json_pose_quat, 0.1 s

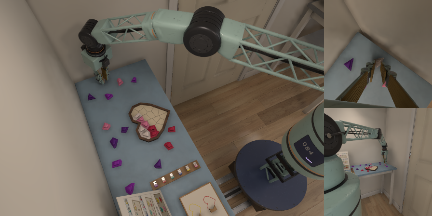R 837 -810 40, 6 -12 -99, -88 -47 0, 22. Base. Camera 860 -7 986, -22 -45 -87, -90 43 1
{"arm": {"position": [0.837, -0.810, 0.040], "rotation": [0.037, 0.855, -0.513, 0.059], "gripper": 0.022}, "base": [0.000, 0.000, 0.000]}

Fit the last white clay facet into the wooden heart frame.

{"arm": {"position": [0.834, -0.803, 0.065], "rotation": [0.035, 0.875, -0.480, 0.060], "gripper": 0.017}}
